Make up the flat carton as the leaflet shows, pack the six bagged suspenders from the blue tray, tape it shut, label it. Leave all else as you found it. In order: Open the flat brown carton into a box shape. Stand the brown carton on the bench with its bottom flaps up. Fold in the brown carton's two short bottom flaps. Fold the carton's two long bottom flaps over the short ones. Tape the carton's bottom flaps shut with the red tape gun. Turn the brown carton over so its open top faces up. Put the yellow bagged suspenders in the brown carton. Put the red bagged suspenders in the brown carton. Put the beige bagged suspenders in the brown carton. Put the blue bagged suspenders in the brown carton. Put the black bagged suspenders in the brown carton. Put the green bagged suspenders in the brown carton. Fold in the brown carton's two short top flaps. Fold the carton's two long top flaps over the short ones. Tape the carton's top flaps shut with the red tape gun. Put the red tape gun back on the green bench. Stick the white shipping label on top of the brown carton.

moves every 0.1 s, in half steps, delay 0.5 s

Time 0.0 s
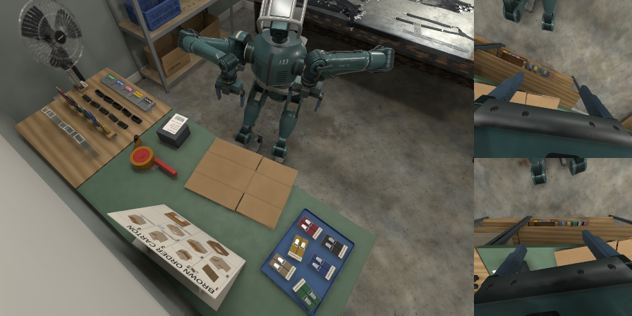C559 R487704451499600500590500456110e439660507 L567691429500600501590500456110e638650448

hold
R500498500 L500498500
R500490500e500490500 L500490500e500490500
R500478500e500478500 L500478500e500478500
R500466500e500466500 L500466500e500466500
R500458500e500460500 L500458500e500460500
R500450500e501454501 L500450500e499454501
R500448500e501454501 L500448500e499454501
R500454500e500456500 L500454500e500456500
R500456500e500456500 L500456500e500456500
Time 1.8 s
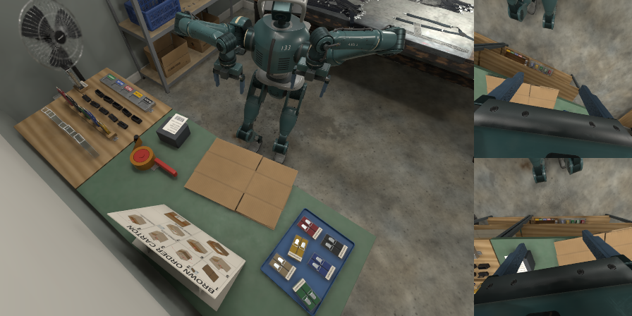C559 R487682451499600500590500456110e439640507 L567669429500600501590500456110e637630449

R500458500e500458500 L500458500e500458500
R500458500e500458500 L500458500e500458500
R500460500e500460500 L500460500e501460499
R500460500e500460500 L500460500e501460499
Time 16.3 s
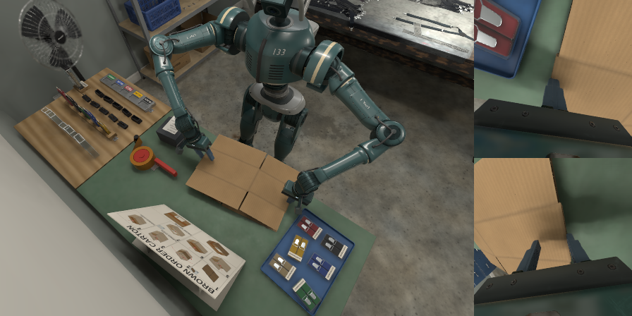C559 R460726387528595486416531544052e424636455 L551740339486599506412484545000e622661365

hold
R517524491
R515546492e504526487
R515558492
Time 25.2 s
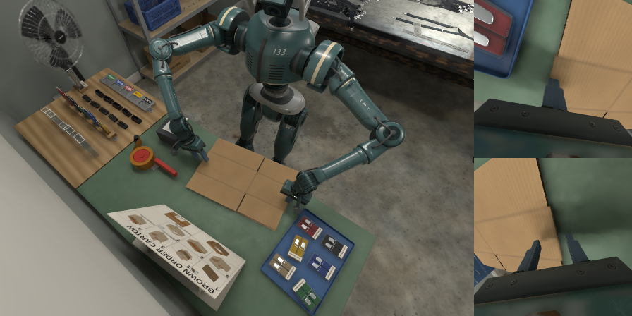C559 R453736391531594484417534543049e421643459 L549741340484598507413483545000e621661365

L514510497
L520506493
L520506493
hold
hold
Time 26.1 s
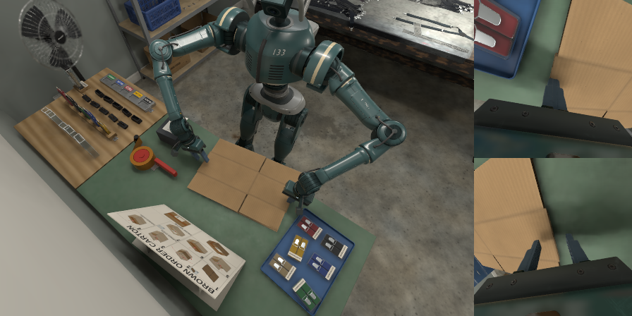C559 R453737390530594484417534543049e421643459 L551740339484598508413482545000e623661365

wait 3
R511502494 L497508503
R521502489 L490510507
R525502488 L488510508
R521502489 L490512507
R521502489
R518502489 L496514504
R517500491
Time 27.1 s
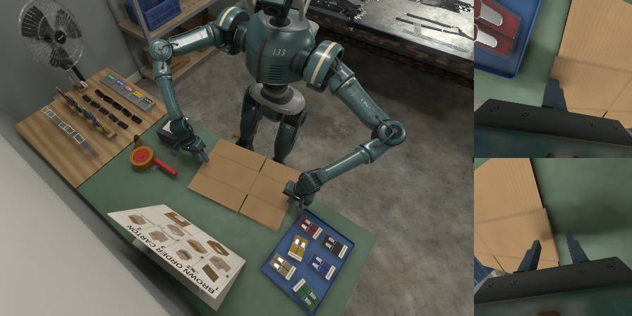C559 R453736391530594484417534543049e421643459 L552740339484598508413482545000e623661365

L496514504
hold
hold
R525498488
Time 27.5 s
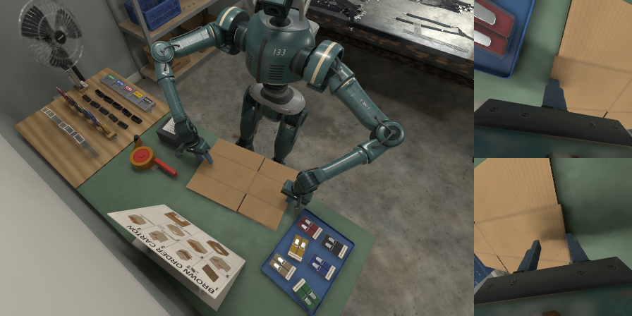C559 R457737388530594484416534543050e423643456 L550740340485599507412483545000e622661365

R535498483
R540496480
R543492477
R543484477
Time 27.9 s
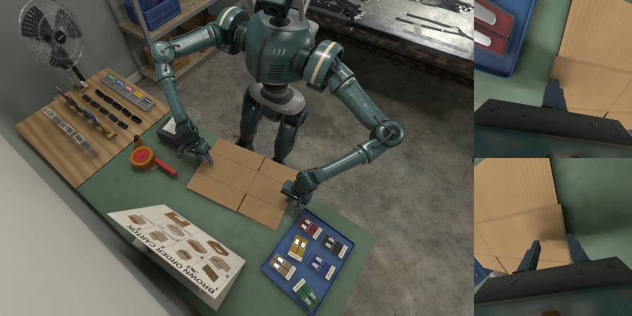C559 R457737388528595485416532544051e423642455 L550741340485599507412484545000e622661365

R543478480497498492507
R536470484495498490500
R526464489
R519452491
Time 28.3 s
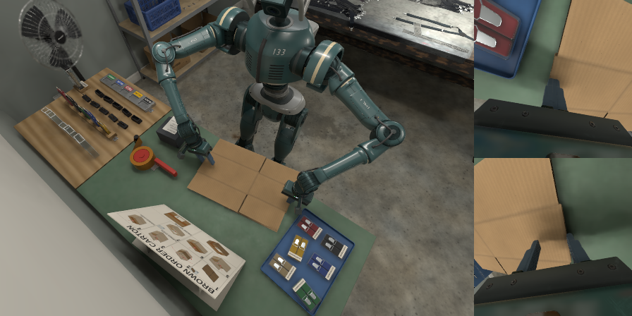C559 R459737387527595485416531544052e425642453 L551740339486599506412485545000e622661365

R515444492
R517436491
R518438489
R517458491
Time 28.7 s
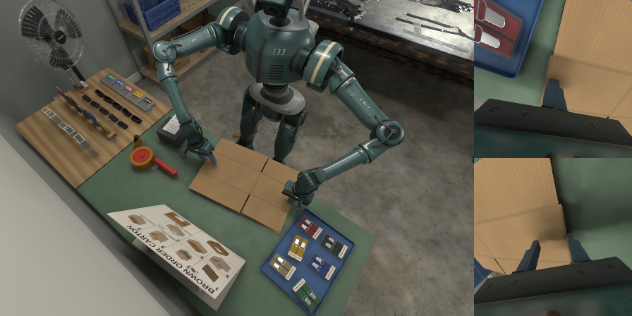C559 R462733386526596486415530544052e426639451 L552740339487599506412486545000e622661365

hold
hold
hold
R507522495
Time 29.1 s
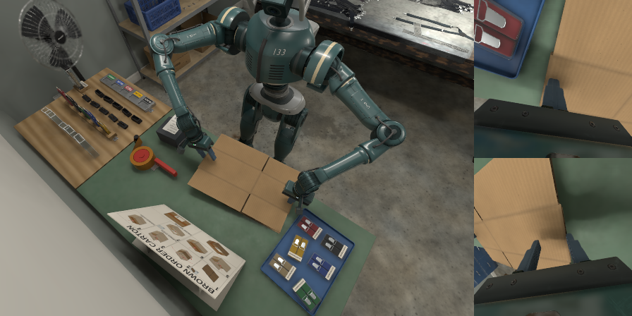C559 R462724386528595485416532544051e424634454 L552740339487599506412485545000e622661365

R503544497
R503556497
R506554497
R507552495
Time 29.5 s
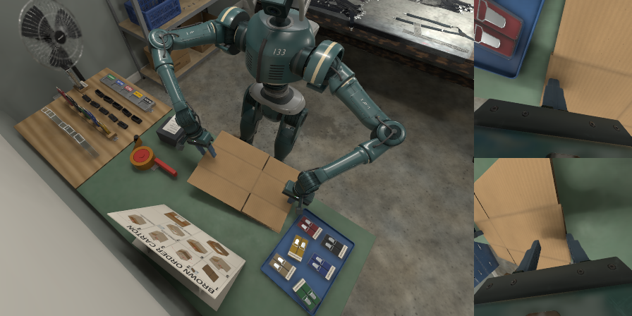C559 R463717385529595485416532544051e424631455 L552740339486599506412485545000e622661365

R507546495
R508538497
R506530497
R492516503e495510506
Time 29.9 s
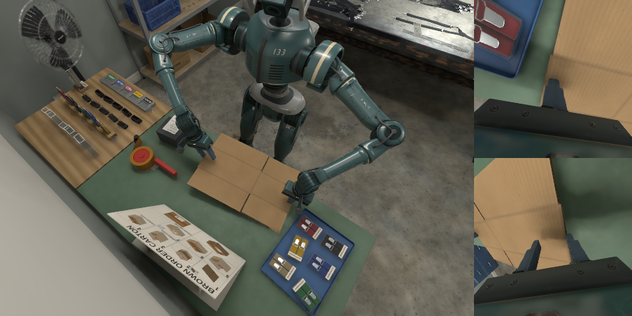C559 R462725386529595485416532543051e424635455 L551740339486599506412485545000e622661365

R476500511497500497510
R472482513
R475472512500500500494
R483466506 L493510510
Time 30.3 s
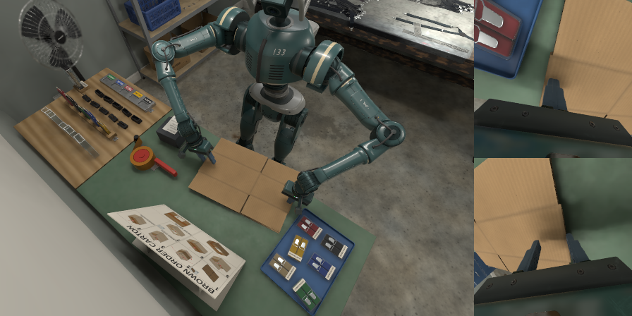C559 R461733386529595485416532544051e424641453 L551740339486599506412485545000e622661365

R489472503 L488504513
R494484500 L491492510501500499500
R500494500 L497480503500500497500
L517470491497500494500
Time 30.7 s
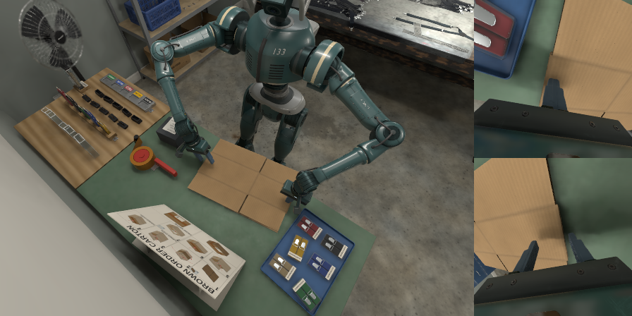C559 R458736388530594484416534543060e422642456 L550740340485599507412484545000e621661365

L535468483495500493500
L543468477495500493500
L542472478497500492500
L526482486
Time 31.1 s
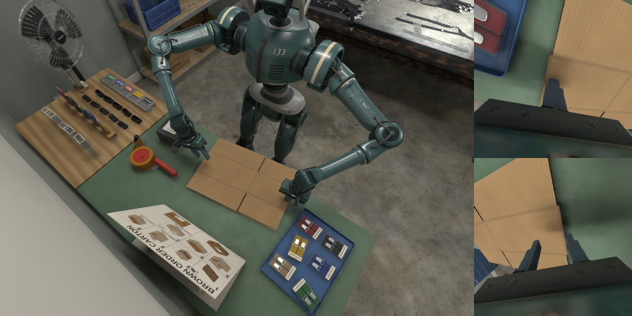C559 R455729390530594484416534543050e421638459 L548740341485599508412483545000e621661364

hold
hold
hold
R497520503 L499530501497500497500
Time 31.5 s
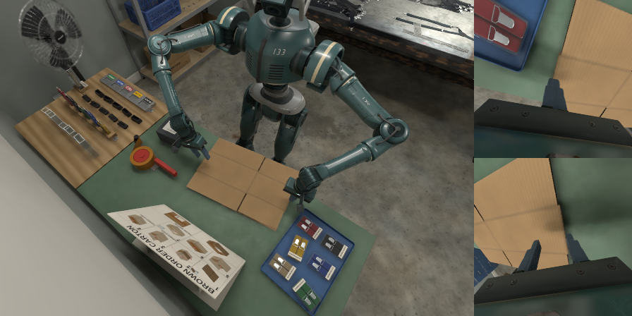C559 R455729390530594484416534543050e421638459 L553734339489599505412488545000e624658366

R494538503 L497556500497500494500
R500542500 L494558503497500494500
R507530495 L493542505
R518516492 L489524506
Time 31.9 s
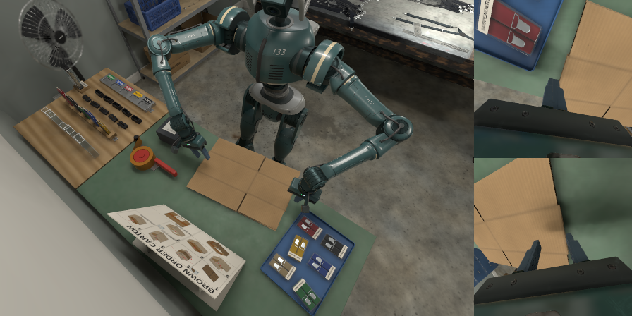C559 R455729389530594484416534543050e421638459 L557731337492600504411491546000e625656366

R524504489 L486510506
R526500486 L486504506
R522500488 L489506506
R515500492
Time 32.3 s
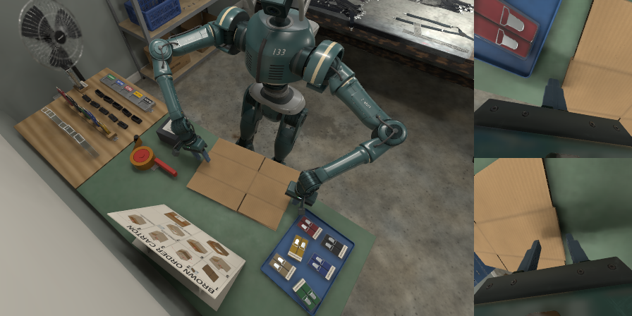C559 R455735389530594484416534543050e421642459 L556740337495600502411495546000e623660365

hold
R514500494498500496500
hold
hold
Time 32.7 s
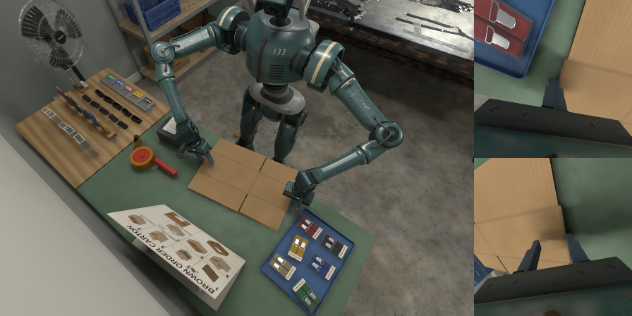C559 R459737387529594484416533543051e423643455 L555742338496600501411496546000e621662364

R521498489
R529496486
R535492483
R539486481
R537480483
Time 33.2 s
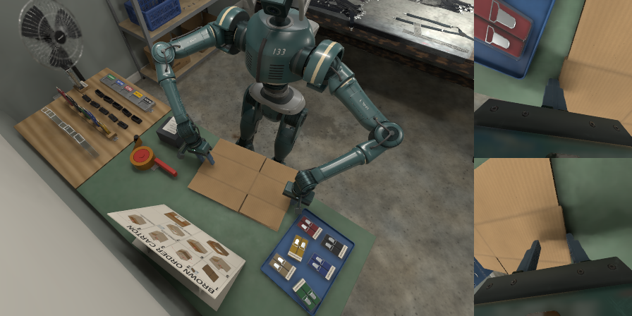C559 R459737387528595485416532544051e424643454 L555742338496600501411496546000e621662364

R536474484
R531468487495498490507
R526460489
R524452489
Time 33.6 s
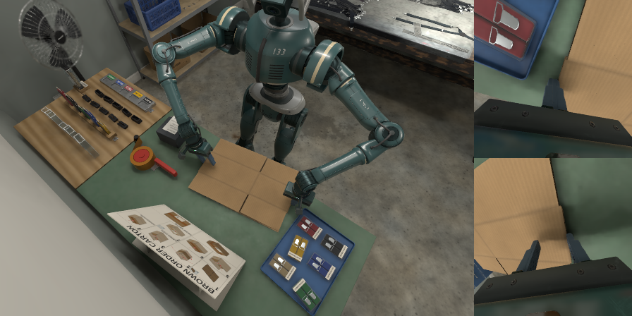C559 R460737387527595485416531544052e425642453 L556742337497600501411497545000e621662365

R522446491
R522444491e500470506
R522450491
R518468492
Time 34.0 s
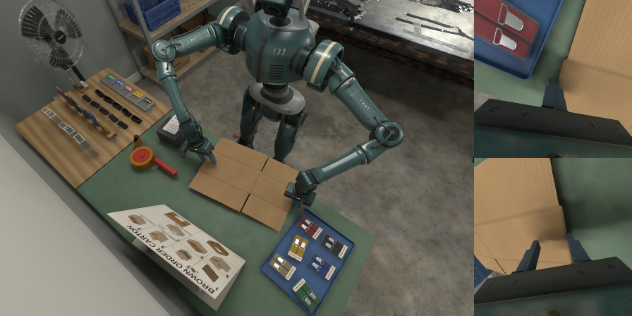C559 R461732386526595486415530544052e425639452 L557742337498600500411498545000e621661365

L482506511
hold
hold
hold
